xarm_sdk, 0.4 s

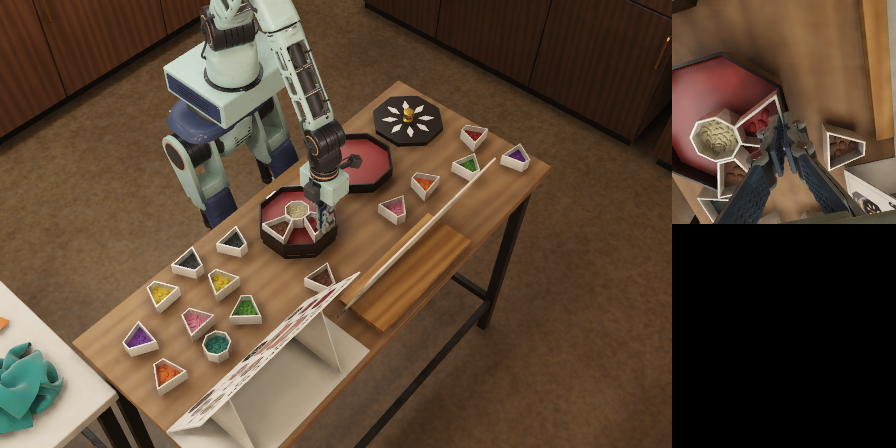R 456 -133 95, -1 0 -100, 100 0 -1, 2. Base. Camera 1196 -950 1479, -41 47 -78, 75 66 1
arm.set_servo_cartesian([456.4, -133.2, 95.3, -179.6, -0.1, 90.1])
arm.set_gripper_position(13)
base.move(0.0, 0.0, 0.0)

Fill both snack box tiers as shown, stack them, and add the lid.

arm.set_servo_cartesian([456.4, -133.2, 86.5, -179.7, -0.1, 90.2])
arm.set_gripper_position(0)
